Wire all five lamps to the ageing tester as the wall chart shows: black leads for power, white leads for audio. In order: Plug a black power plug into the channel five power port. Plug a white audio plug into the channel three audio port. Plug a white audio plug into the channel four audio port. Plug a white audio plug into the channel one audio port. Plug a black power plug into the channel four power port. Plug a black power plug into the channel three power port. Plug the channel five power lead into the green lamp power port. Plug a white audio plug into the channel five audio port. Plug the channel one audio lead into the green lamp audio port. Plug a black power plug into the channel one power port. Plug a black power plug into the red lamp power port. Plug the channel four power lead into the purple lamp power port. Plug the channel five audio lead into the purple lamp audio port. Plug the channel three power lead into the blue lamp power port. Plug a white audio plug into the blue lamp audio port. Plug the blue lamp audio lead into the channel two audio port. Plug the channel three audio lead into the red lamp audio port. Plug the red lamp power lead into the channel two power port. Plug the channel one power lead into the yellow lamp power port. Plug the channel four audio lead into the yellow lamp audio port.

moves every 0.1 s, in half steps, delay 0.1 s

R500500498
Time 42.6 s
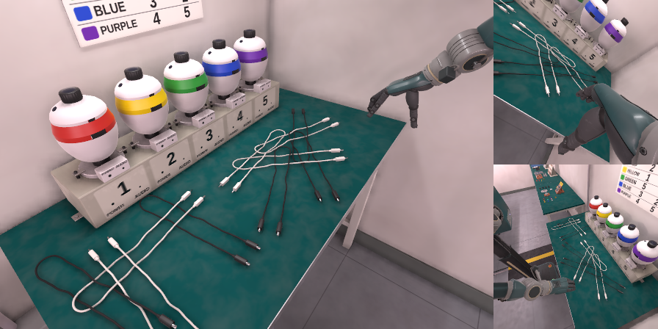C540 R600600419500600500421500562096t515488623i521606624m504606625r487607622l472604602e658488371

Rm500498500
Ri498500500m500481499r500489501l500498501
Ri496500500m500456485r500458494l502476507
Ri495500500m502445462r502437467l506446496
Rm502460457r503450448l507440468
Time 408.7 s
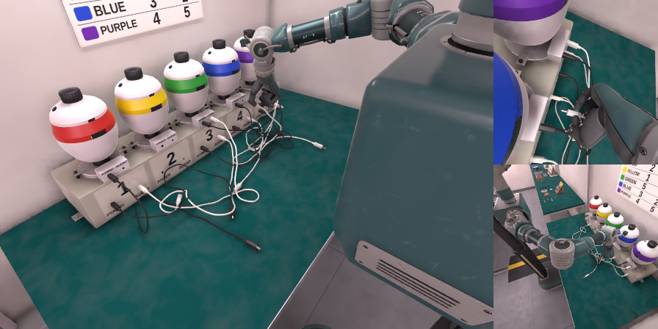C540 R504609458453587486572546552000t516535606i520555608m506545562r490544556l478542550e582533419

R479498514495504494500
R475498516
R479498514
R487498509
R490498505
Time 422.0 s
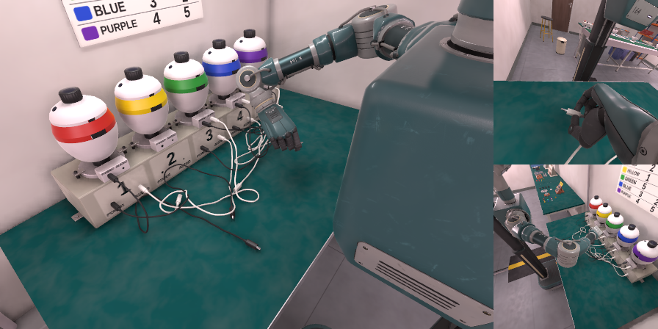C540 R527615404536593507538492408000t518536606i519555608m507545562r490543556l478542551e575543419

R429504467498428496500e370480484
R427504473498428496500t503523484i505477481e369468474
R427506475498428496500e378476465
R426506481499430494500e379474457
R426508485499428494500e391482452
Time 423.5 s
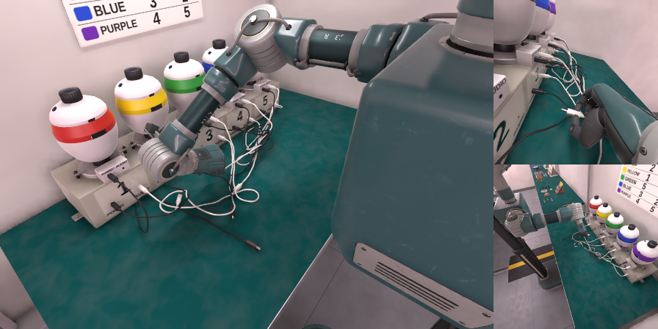C540 R467625397493590543581479555000t517536606i519555608m507545562r490543556l478542551e508538391

R459524532502476502500e506534503
R470516527e506534503
R483506516t504524483i505476482e502516500
R494502505500500502500
hold
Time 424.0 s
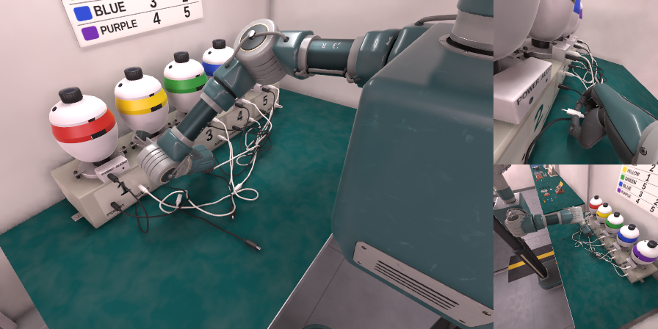C540 R458629404487589543573479566000t517536606i519555608m507545562r490543556l478542551e508544390

hold
hold
hold
hold
hold
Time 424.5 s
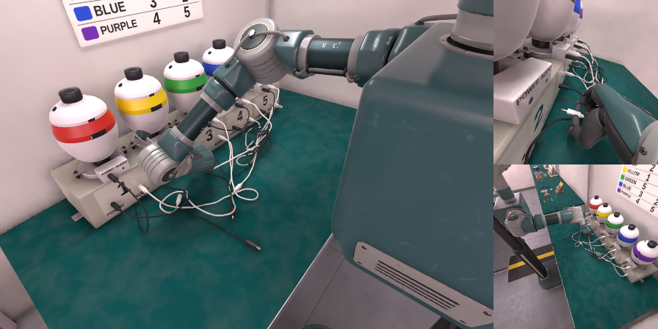C540 R458629404486589543572480566000t517536606i519555609m507545562r490543556l478542551e508544390

hold
hold
hold
hold
hold
hold
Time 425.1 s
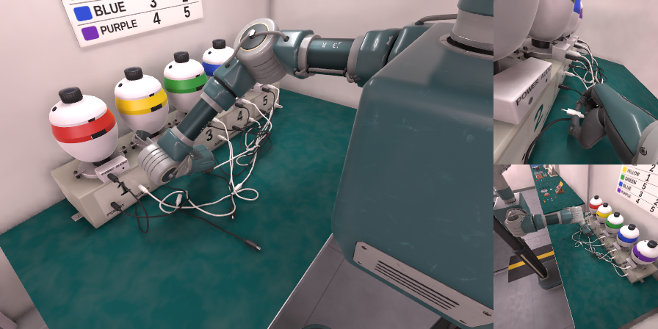C540 R459629404486589543572480566000t517536606i519555609m507545562r490543556l478542551e508544390

hold
hold
hold
hold
hold
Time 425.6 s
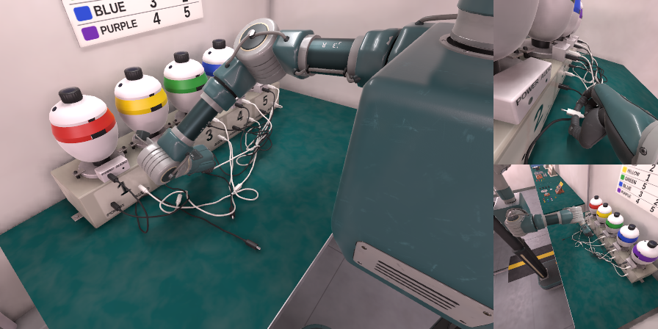C540 R459629404486589543572480566000t517536606i519555609m507545562r490543556l478542551e508544390

hold
hold
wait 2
R490498503
R481498510
R477498512
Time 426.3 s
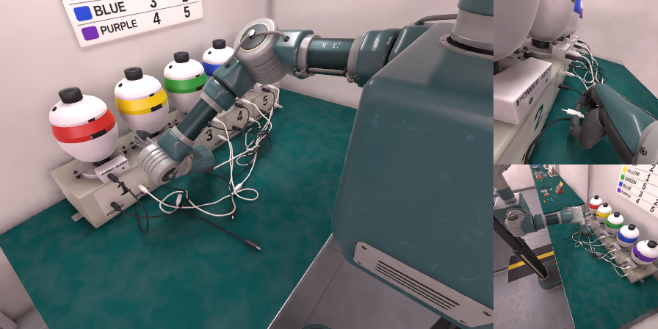C540 R458629404486589543572480566000t517536606i519555609m507545562r490543556l478542551e507544389

R481498512e500516496
R487498509e502522500
R491500507e502520500
R491500507e498514496
R490498505
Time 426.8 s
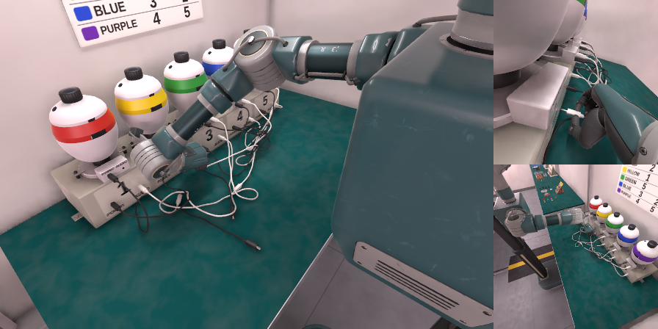C540 R454629407487590543573480566000t517536606i519555609m507545562r490543556l478542551e507547389

R494498503
hold
hold
hold
R498498498
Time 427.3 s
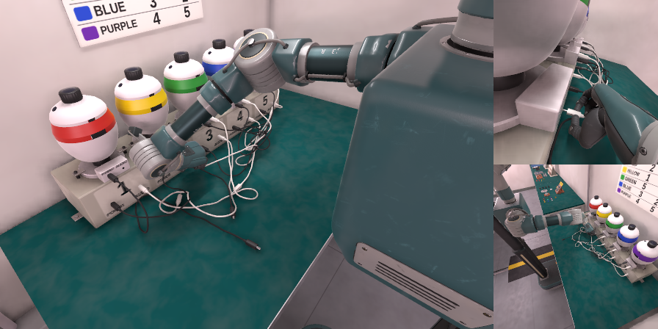C540 R453629408487590542573480566000t517536606i519555609m507545562r490543556l478542551e507548388

hold
hold
hold
hold
R494498503
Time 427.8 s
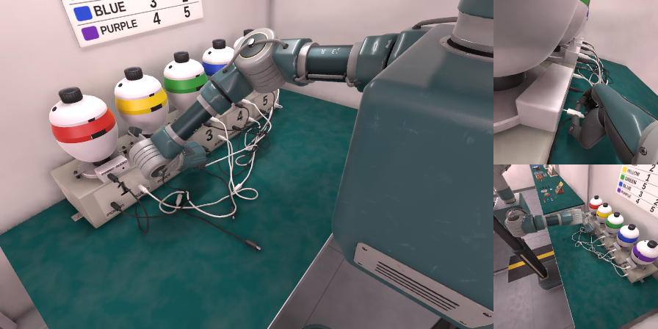C540 R453629408487590543573480566000t517536606i519555609m507545562r490543556l478542551e507548388

R489498507
R485498509
R487498507
R486496505
R485498507
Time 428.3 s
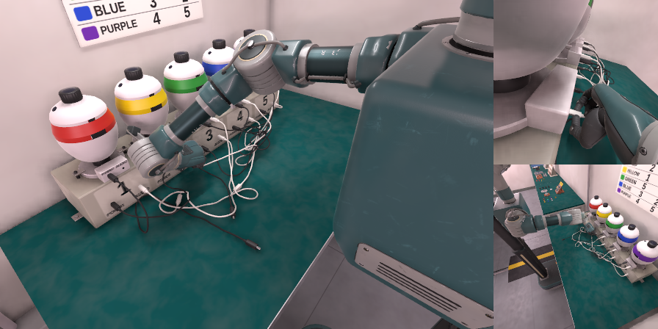C540 R452629409487590542573480566000t516537606i519555609m507545562r490543556l478542551e506549387

R487498507
hold
hold
R492498503
R490498505
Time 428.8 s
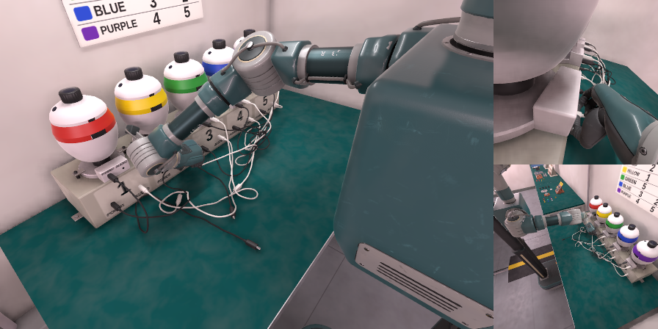C540 R451629410487589543573480566000t516537606i519556609m507545562r490543556l478542551e506549387

hold
hold
R498496498
R505496493t505517490i504482487m500500503r500499502l500499501
R505496493t503505497i501497495m500499506r500498507l501498505
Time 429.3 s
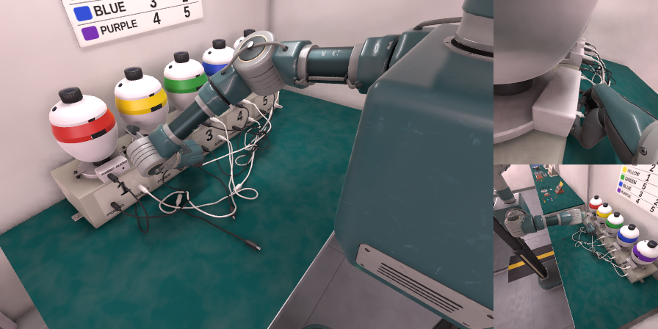C540 R451629410486589543573480566000t516536606i519555609m507545562r490543556l478542551e506549387

Rt501495500i499507499m500497509r500498506l500499506
Rt501493501i499509499m500499509r500499507l501499507
R503494492t501496501i499504500r500499505
R507478485t500494500i499506500m500501502r500500502
R516458474t500495500i499505500r500500501
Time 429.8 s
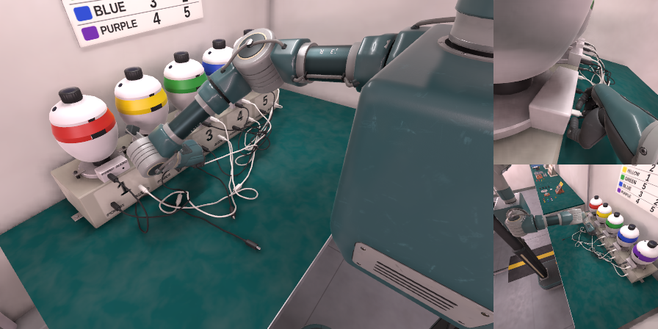C540 R451628409486589543572480566007t518531607i518563607m507543574r490540565l479539559e506548388

R538446454498502502500
R558444436497504506500
R546440417495504511500
R515436406495506513500
R471440402495506514500
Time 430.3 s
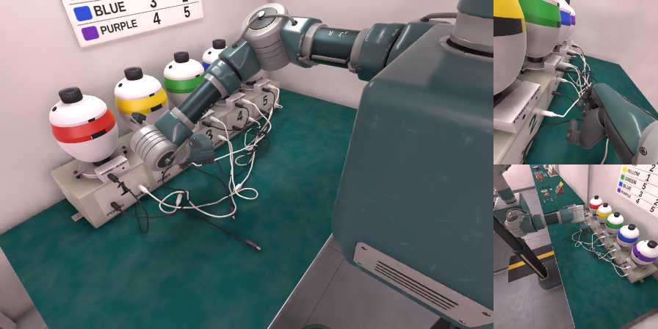C540 R460613393481589540575487565014t517526607i517568607m507543574r490540566l479539559e511537393

R441454411493506515500e453474446
R440506433493506515500e455502446
R458556456495504513500
R482586478497502508500e490586483
R493576493497502508500e504580496
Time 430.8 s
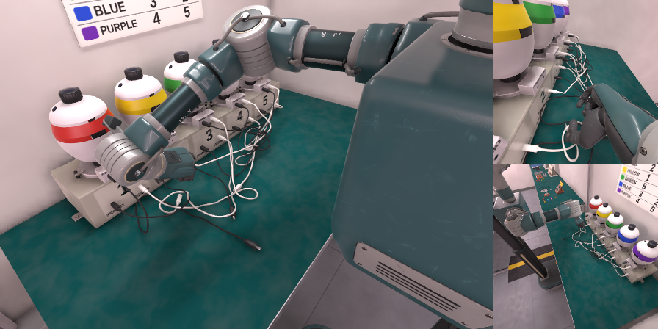C540 R449615378474589538579497562014t517526607i517568607m507543574r490540566l479539559e503537384

R502562498e508568499
R502542498e504536496
R502524496e502522496
hold
hold
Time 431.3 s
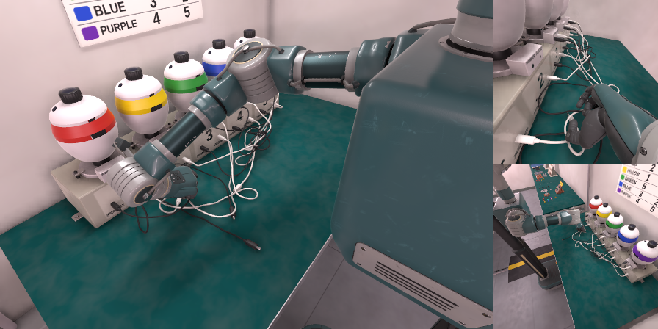C540 R448627378472589537579500561014t517526607i517568607m507543574r490540566l479539559e503551383

hold
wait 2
R499520488i500499500e499526490
R496540478502498502500e500550482
R498552478t500501500e504562480
R499544490t499500500e509554485
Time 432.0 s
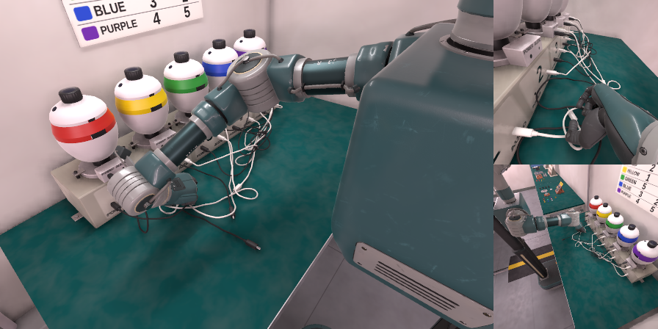C540 R448633375471588537579500562014t518526607i517567607m507543574r490540566l479539559e504558380

R502528502500500500500e512540495
R501512506e510522501
R501504510i500501501e507510505
R499502510
R501500506i500501501
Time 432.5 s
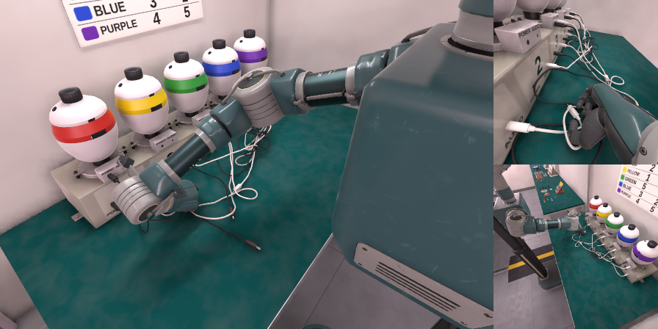C540 R448637377471588537579500562014t517526607i517567607m507543574r490540566l479539559e505564380

hold
hold
Rt501503500i500498501
R502498498t501503499i500498500
Rt501511496i501491496m500500498r500500498l500500498
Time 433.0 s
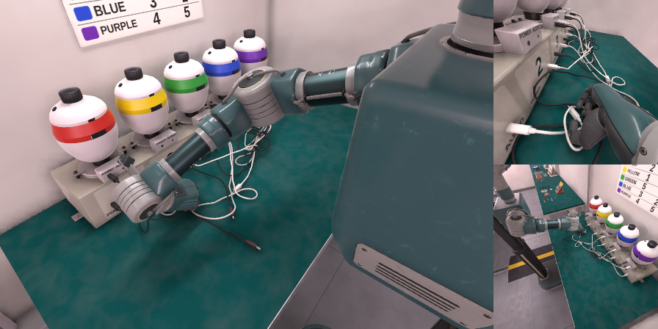C540 R448636377471588537579500562013t517527607i517567608m507543574r490540566l479539559e506564381

Rt500504500i500497500m500500501r500500501l500499500
R502500498t500505498i501494498m499500500r500500499l500500499
Rt501511495i502489495m500500498r500501498l500500498
Rt502515493i503485493m500500497r500500497l501500497
Rt499496502i499505503m500500502r500500502l500500502
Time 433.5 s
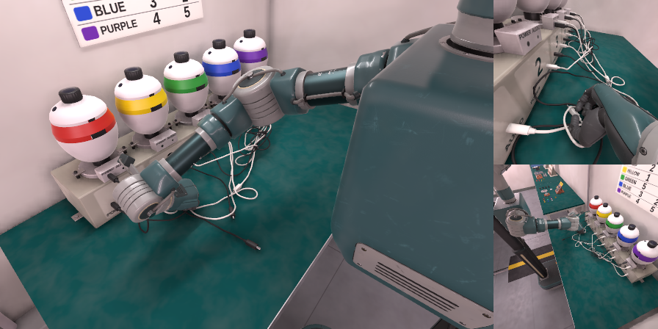C540 R448636377471588537579500562000t519538603i519555603m506543572r490541564l478539557e506563381

Rt498489506i497512507r500500502l500500502
Rt498487506i497514507r500500502l500500502
Rt498490504i497509503r500500501l500500501
Rt499494502
Ri499502500
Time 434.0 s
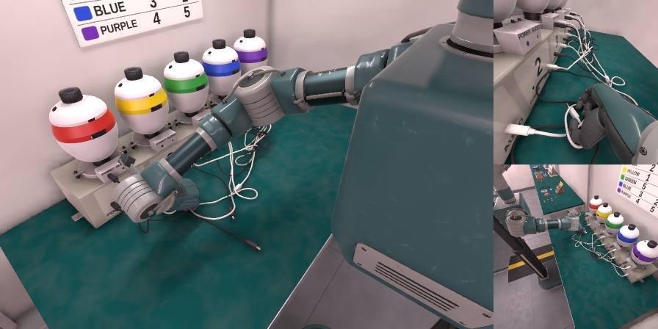C540 R448636377471588537579500562012t517528608i517567609m506543575r490540566l478539559e506564381

Rt500499501i499500500
Rt500500499i500499500
Rt500501499i500498499r499500500
Rt500502499i500497499
Ri500497499
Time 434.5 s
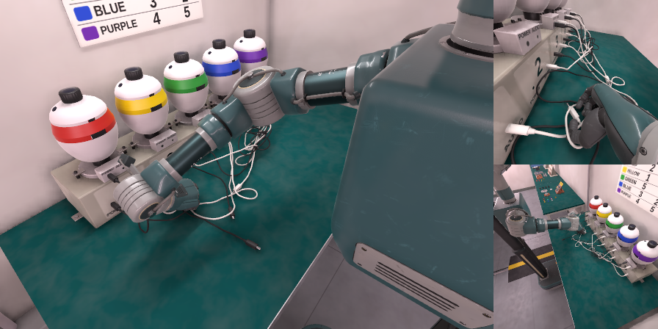C540 R448636377471588537579500562012t517527607i517566609m506543575r490540566l478539560e506564381

Rt500503499i500497499r500499500
hold
Rt500503498
Ri500499500r500501500
Rt500500499
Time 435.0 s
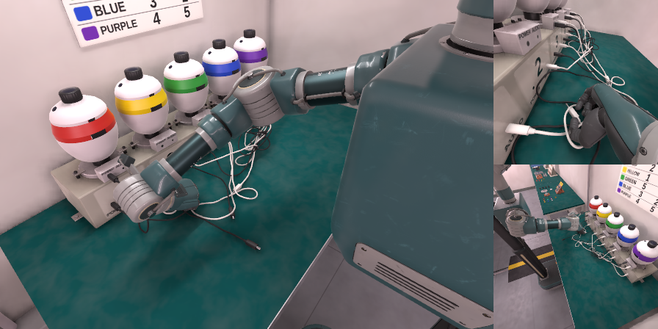C540 R448636377471588537579500562007t517531606i518563608m506543575r490540566l478539560e506564381

Rt501499500
hold
R500500500
R498500502500502500500
R496502504
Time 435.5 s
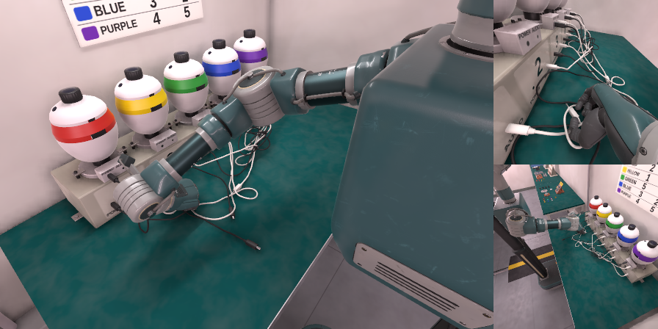C540 R448636377471588537579500561007t518531605i518563608m506543575r490540566l478539560e506564381

R496506500t500499500
R500512500
R500514498e503518494
R500500498r501500500e500500498
hold
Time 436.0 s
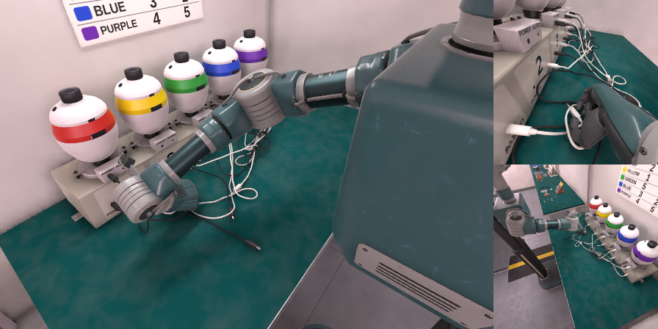C540 R448638378471588537579500561007t518531605i518563608m506543575r490540566l478539560e506565380

hold
Rr500499500
Rt499499501
hold
Rt499498501i500499500
